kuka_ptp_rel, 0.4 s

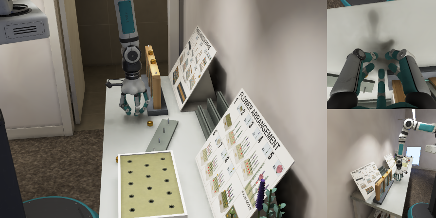R joints 11 67 109 2 5 -23, 465 -81 42, 0 0 -100, 99 17 0, 38, tips 0 -27 146, 26 -8 146, 16 22 146, -16 22 146, -26 -8 146. Torso joints 882. Base. Camera -77 -1439 784, 40 80 -45, 89 -45 -2

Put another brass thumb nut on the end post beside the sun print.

PTP_REL {A1 2.94, A2 -0.34, A3 -2.03, A4 -1.72, A5 2.46, A6 -20.14}
GRIP(37.4)
